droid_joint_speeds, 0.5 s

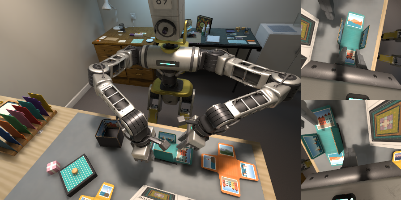R joints 101 8 -103 63 111 -77 -37, 529 14 93, 0 18 -98, 100 0 0, 0. L joints 97 50 -94 103 112 -66 -41, 448 116 104, 2 -48 -88, -100 1 -3, 26. Torso joints 370. Base. Camera 771 114 634, -70 -24 -68, -26 96 -7

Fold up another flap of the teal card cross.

[0.04, 0.61, -0.15, 0.90, -0.15, 0.24, 0.26, 1.00, 0.01, 0.02, -0.05, 0.42, -0.23, 0.17, 0.42, 0.76, 0.006, 0.000, 0.000, 0.000]
